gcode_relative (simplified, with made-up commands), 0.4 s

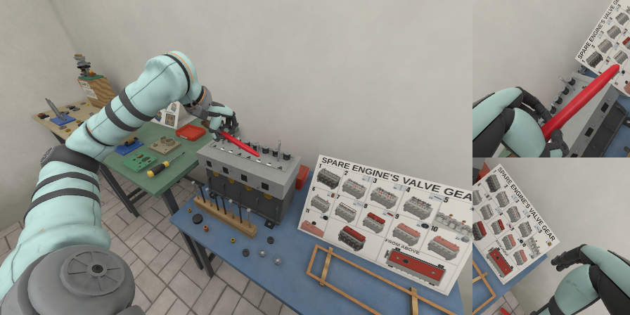R 456 -328 1073, 0 0 -100, 98 21 0, 81, tips 13 -10 103, 18 89 104, 3 90 105. L 454 328 1116, 0 1 -100, -98 20 0, 4, tips 16 -27 90, 15 -49 90, 5 -38 52. Base. Head 35 31. Camera 141 50 1368, 62 50 -61, 57 -82 -8

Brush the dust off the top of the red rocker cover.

T2 G91 G1 X0.0 Y0.0 Z0.0 A0.0 B0.0 C0.0 S0.0
M100 (base) -28.6 68.9 -11.4
